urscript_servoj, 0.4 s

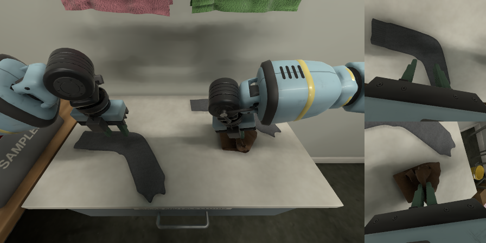R joints 133 27 -109 108 -99 100 -89, 501 -195 839, 14 -48 -87, -23 -87 44, 8. L joints 113 47 -72 119 82 -100 70, 477 200 885, 13 0 -99, 1 -100 0, 42. Torso joints 323. Base. Head 0 48. Camera 220 0 1221, 67 0 -74, 0 -100 0
servoj([2.3268, 0.4752, -1.9026, 1.8828, -1.7236, 1.7519, -1.5602]) # right
rq_move(237) # right
servoj([1.9726, 0.8143, -1.2527, 2.0800, 1.4336, -1.7527, 1.2286]) # left
rq_move(157) # left
set_torso([0.323])
set_base([0.000, 0.000, 0.0000])
set_head([0.0005, 0.8385])

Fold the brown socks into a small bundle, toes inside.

servoj([2.3085, 0.3669, -1.9572, 1.7449, -1.6678, 1.7477, -1.7384]) # right
servoj([1.9734, 0.8146, -1.2519, 2.0805, 1.4346, -1.7530, 1.2286]) # left
set_base([0.000, 0.000, 0.0004])
